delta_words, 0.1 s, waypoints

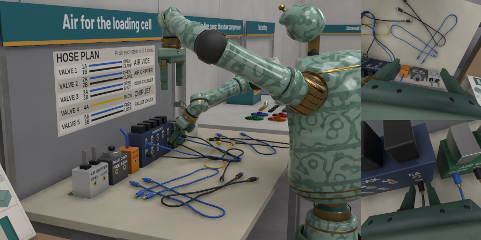R -34 466 1883, -54 81 23, 40 1 92, 28. L -28 173 1461, 0 100 0, -41 0 -91, 105. Base. Camera 532, 0 20 98, 100 0 0

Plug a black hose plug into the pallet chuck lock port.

R right 20 up 20 near 10 tipaway 0 L right 10 down 20 away 10 tipnear 2 cw 7 tipright 3 close 14 B500500500
